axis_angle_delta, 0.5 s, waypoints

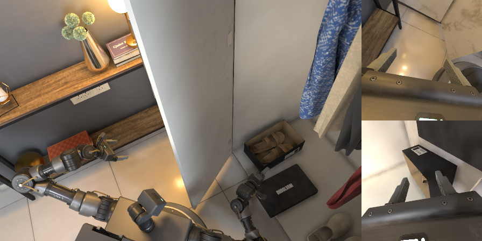R 587 -428 224, 83 -38 -40, -34 22 -91, 62. L 371 307 533, 56 -39 -73, -55 -83 2, 110. Camera -165 -417 1899, 48 29 -83, 33 -93 -13

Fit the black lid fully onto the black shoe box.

right position: -11.0 3.1 -5.2; rotation: -0.30 -0.70 0.65 14.2
left position: 0.0 0.0 0.0
